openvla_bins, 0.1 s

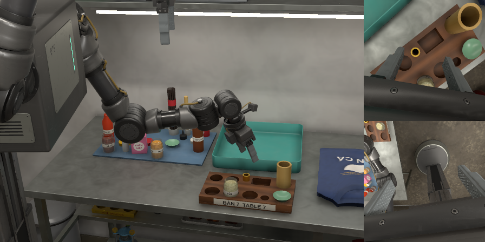R -33 -211 1275, 5 91 42, -8 42 -90, 110. L 219 107 1785, 38 76 52, 42 36 -83, 68. Base. Camera 1004, -5 -90 -42

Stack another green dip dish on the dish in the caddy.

128 128 128 128 128 128 255 116 125 143 128 117 125 157 128 128 128
